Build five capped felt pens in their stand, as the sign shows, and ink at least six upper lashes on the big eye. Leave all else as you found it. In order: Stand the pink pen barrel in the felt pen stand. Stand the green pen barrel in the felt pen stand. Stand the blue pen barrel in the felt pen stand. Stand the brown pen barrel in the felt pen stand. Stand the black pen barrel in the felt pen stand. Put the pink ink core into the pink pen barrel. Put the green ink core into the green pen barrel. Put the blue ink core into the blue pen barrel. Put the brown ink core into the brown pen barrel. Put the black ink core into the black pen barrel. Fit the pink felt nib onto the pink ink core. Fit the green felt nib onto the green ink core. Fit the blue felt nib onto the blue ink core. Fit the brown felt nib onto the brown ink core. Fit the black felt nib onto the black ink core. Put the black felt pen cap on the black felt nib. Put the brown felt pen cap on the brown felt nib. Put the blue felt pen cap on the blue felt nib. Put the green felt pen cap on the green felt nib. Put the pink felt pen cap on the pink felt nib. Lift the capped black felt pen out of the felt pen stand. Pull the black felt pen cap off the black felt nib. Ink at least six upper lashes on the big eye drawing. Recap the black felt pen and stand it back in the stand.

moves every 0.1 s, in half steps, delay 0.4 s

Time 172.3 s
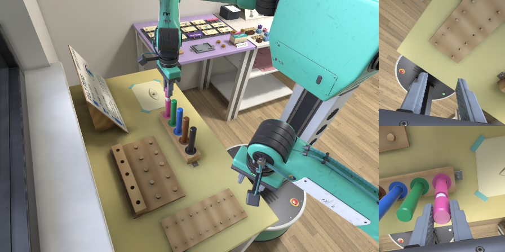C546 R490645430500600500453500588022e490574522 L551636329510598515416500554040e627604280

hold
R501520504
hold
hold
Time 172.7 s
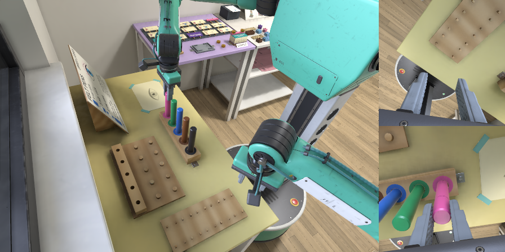C546 R490650429500600499453500588022e490576521 L551636329509598515416500554040e627603280

hold
hold
hold
hold
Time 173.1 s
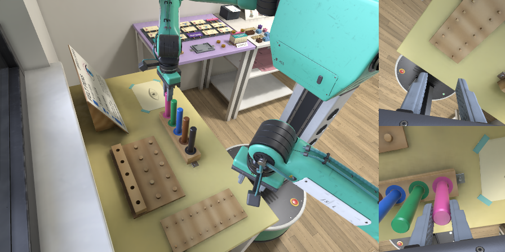C546 R490650429499600499453500588022e490577521 L551636329509598515416500554040e627604280

hold
R503506503 L488498522498506501496e477492501
R503494503502500499512 L474500545497512503500e452480502
R501492504 L461500566495516506500e431470506
R501490504 L455500580495520506500e416480519
R503472503 L453500587495522506500e408498534
R505448503 L452500590495524506500e406502542
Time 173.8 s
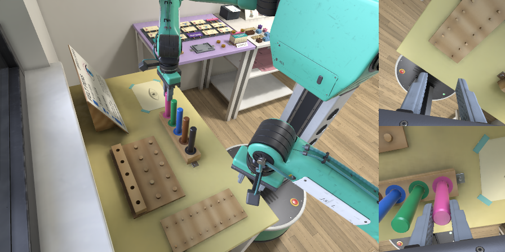C546 R490650429499600500453500588022e490577521 L550636330509599514416500555036e625603280

R516426506 L452502590495524506500e406482541
R529418512 L449502588496522507500e409476544
R536436516 L451502588496522507500
R537460518 L452500590496524507500
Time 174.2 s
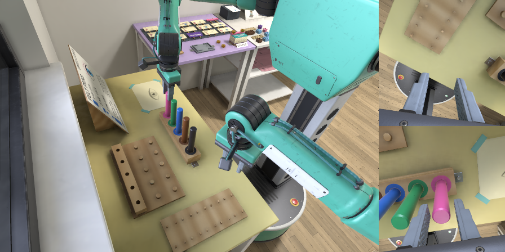C546 R490647430500600500453500588034e490576522 L540636346508599510425499566036e608599284

R522482512 L450502586494524508500
L452502583495522506500
L463500565497516505500
L476498545497512505500
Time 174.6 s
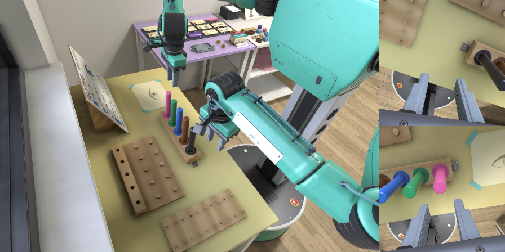C546 R494632432499600500453500588034e492570525 L529637366505600505438499578036e588596294

R506498498 L490498522
hold
hold
L502500499
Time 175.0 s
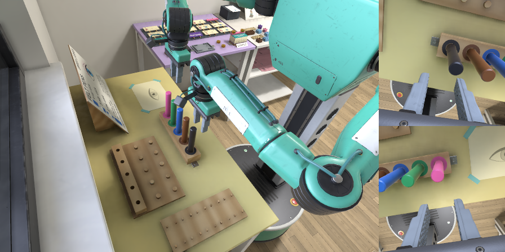C546 R497630434500600500453500588034e492570527 L519638383502600501451500587036e573596308

L500502500
L494512495
L489524491
L491536492
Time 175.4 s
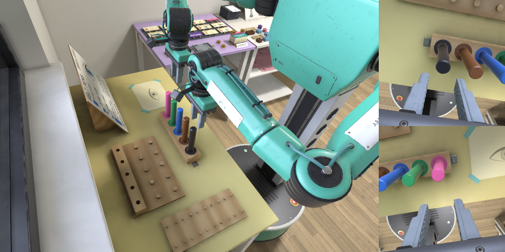C546 R497630434500600500453500588034e492570526 L517637386500600500453500588036e571596311

L496540495e504512501
L501536498
L502528499
L502516499
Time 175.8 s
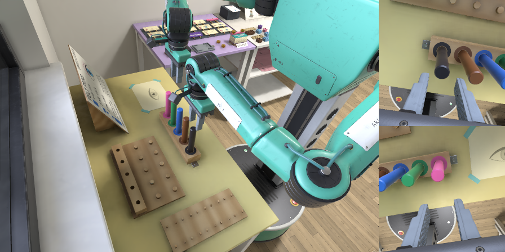C546 R497630434500600500453500588034e492570527 L515640385500600500453500588036e571597311

L502506499
hold
hold
L504498501500500500464
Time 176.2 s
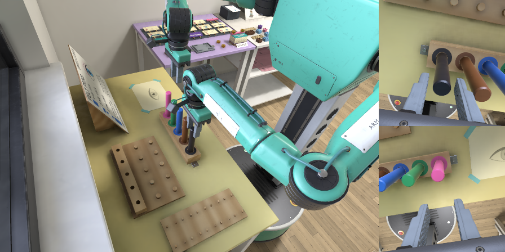C546 R497630434500600500453500588034e492570527 L515648385500600500453500588036e572600311

hold
hold
L502498499
L502492499
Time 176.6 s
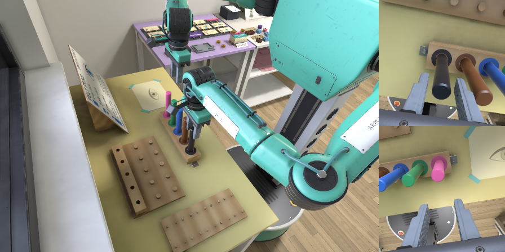C546 R497630434500600500453500588034e492570527 L514649385500600500453500588036e572600311

L502470499
R503498497498500499511 L503446497502500501500
R509496489491502497500 L512440492509498510500
R515496479484504494500 L523444485518492518500
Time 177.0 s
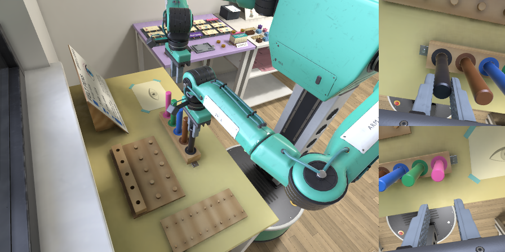C546 R497630434500600500453500588034e492570527 L515649385500600500453500588022e572600312

R522494468474504491500e511500517 L529458479523490522500
R527494463467504489500e516498526 L531474478526490526500
R528492460465504487500 L531482478524488526500
R528492460465504487500 L531482478524488526500
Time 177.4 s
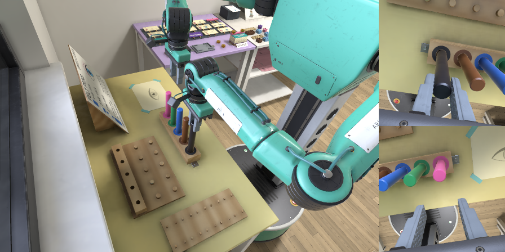C546 R497630433501600497454503589045e493570527 L515640384498600503453497588022e573597309

R526492461462506486500 L531480476527488527500
R526490461462506486500 L531480478527488527500
R526490461465504487500 L527480479526490526500
R528490460465504487500 L522480483526490526500e592520473
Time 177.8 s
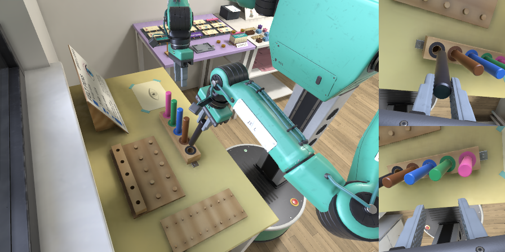C546 R502629425508597475458526587045e496570532 L521634379478596520449472581022e588602296

R526490461465506487500 L515482487526488526500e588520480
R526488461465506487500 L512484492527488527500
R527488463462504486500 L509484495525488528500
R525486463462504486500 L505484496525488528500
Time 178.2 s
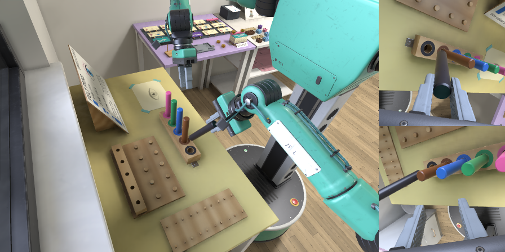C546 R507628417516585450465552578045e500572537 L527630375458584535451447569022e609608287

R525486463465506487500 L502486499527488527500
R525486463465504487500 L502486499527490527500
R527488463464504486500 L502486499525490528500
R525488465465504487500 L500484500524488526500
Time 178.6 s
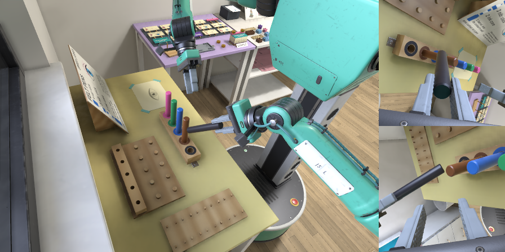C546 R513626408522567429474574562045e502574540 L530626373440566545458426552022e627613285

R522488470467504489500 L499486502524488524500
R517488474472504490500 L499488502521492521500
R519488473474504491500 L501488502521492521500
R519488473472504492500 L500488500521490521500
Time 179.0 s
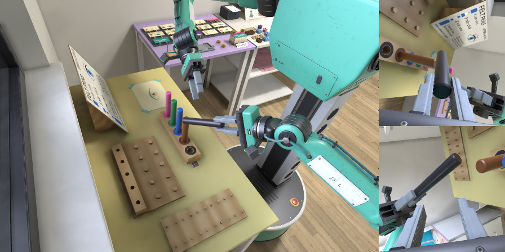C546 R517623400524543413484590540045e503580539 L530623372425542551472410533022e642621288

R520488475472504490500 L498490501521490521500
R517490480476504490500 L499490502518492518500
R512492484479504494500 L501490502513494515500
R507496489487502498500 L501494502509496510500
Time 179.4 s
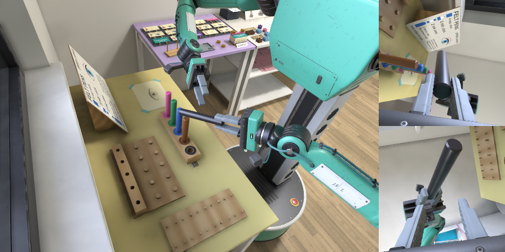C546 R521621394524521405492598520045e506593538 L529620373416520550485402515022e651629295

R505498496
hold
hold
hold
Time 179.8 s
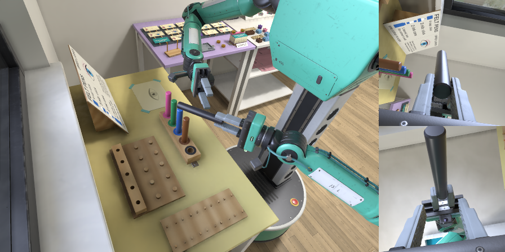C546 R524619390523502403499600502045e516613536 L529618373412503547498400502022e657638304

R495498483e480498481
R487500462500502500500
R485500448
R490500447
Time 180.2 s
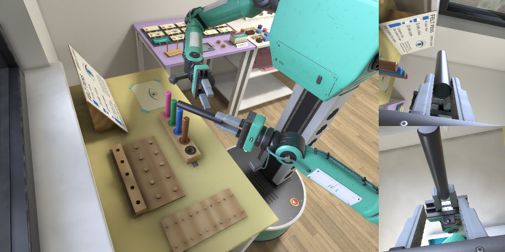C546 R524619389522500402499600500045e518616536 L528618373411500546500400500022e658639306

R499498454
R507498467
R507498481
R504500493
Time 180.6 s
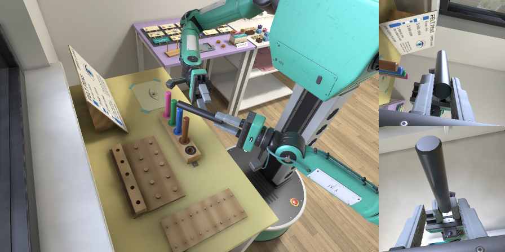C546 R522619381521500402500600500045e513617529 L528618373411500546499400500022e658639306

hold
hold
R502498501500500500460
R502498499500500500460
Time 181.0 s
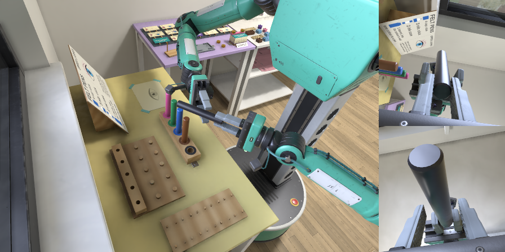C546 R522619374521500402499600500045e507617521 L529618373411500546499400500022e658639306

R502498499500500500460
R502498501500500500477
hold
hold
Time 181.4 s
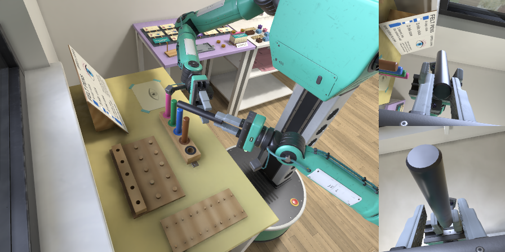C546 R522619374521500402500600500032e507617521 L529618373411500546499400500022e658639306

R483498511
R463498522
R445498531
R447500532501500502500
R456502540500496508500e513490530
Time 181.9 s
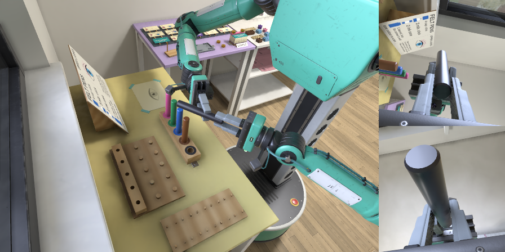C546 R522619374521500402500600500022e507617521 L529618373411500546500400500022e658639306

R463504551501492516500
R471508563501486525500
R475510570503482530500
R478512573503482532500
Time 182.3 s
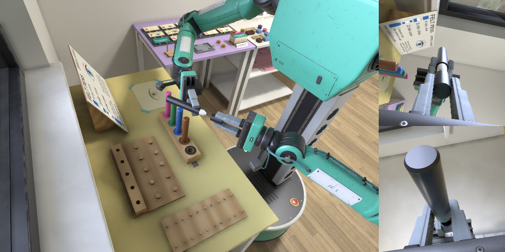C546 R512619380522500402499600500022e511617526 L529618373411500546500400500022e658639306

R480512573503482532500e507460538
R480512573502482535500e506456536
R478514573502482535500e505458532
R478518573503482532500e507460529
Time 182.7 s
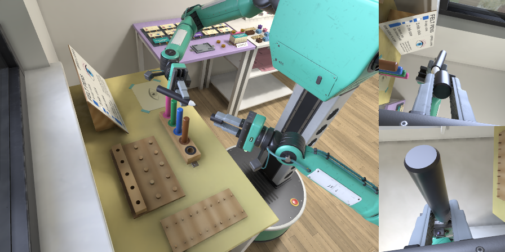C546 R505621393530506405482598501022e514613535 L528618373411500546500400500022e658639306

R476522574503482532500
R476524574503482532500 L502498499
R478528573504482534500
R478532573504480534500
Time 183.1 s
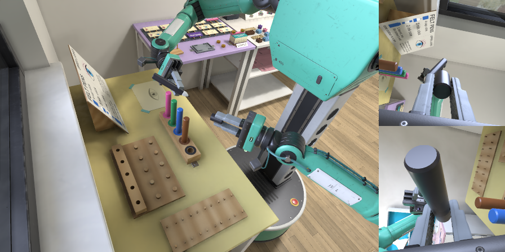C546 R500624409539517410458591498022e516603543 L528618373411500546500400500022e658639306

R476536574503480532500
R474538574503482532500
R476538574504482534500e502466514
R476540572504482534500e502466512
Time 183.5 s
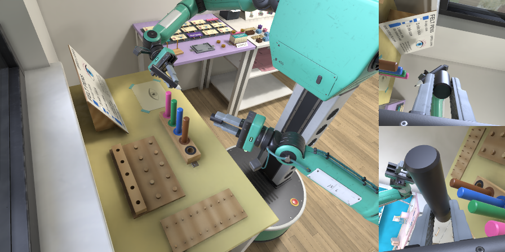C546 R494630425545529416438578494022e518595549 L528618373411500546500400500022e658639306

R476542572504482534500
R476544572503482532500
R474546574503482532500
R476548572503482532500
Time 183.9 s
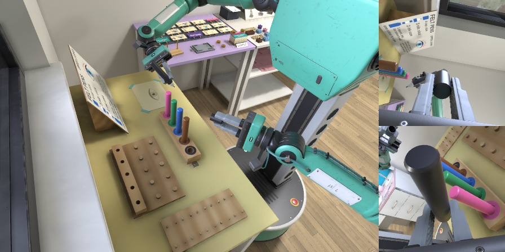C546 R489638441548543423422560485022e519588552 L528618373411500546499400500022e658639306

R474548573504482534500
R474548573504482534500
R472550573504482534500
R472550573501482533500
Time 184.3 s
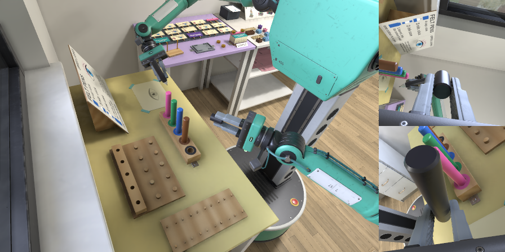C546 R482648457545556431412540475022e521582555 L528618373411500546500400500022e658639306

R475548570503482532500
R479540556504486526500
R487528539503490518500
R494514521501496510500
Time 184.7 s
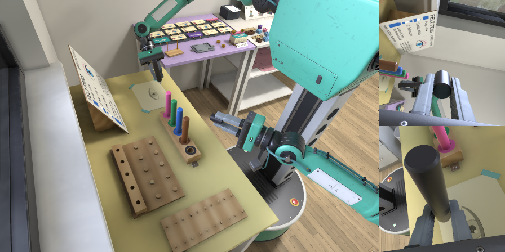C546 R476659473538568438409518463022e521578556 L528618373411500546500400500022e658639306

hold
hold
hold
hold
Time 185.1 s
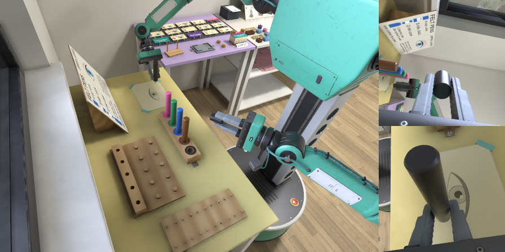C546 R471669486531576443411501454022e522577557 L528618373411500546499400500022e658639306

hold
hold
R503496497
hold
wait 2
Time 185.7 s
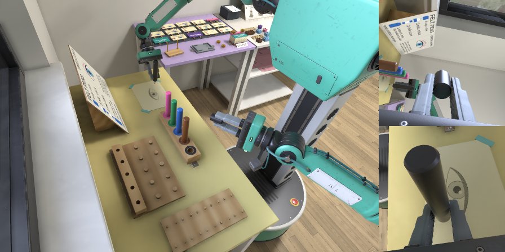C546 R471669487530576443411500454022e522576557 L528618373411500546499400500022e658639306

R495498476493500498500
R488500453488500493500
R484502438483500491500
R481504435481500491500
R488510452486500494500e488564468
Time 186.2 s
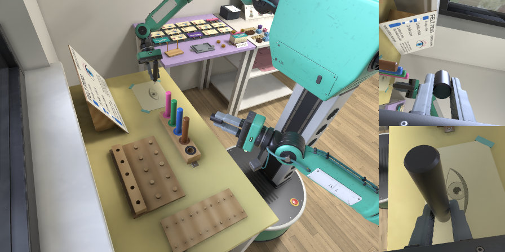C546 R471669486530576443411500454022e522576557 L528618373411500546499400500022e658639306

R495514475493500496500
R500514492
R504512499
hold
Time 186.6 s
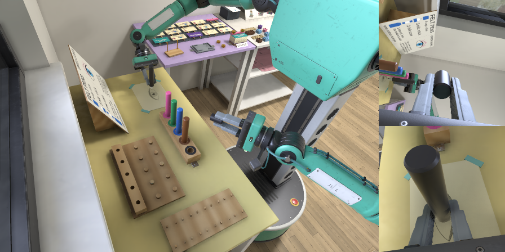C546 R467670475534567434411500453022e522593552 L528618373411500546499400500022e658639306

R502500499
hold
hold
R499502498
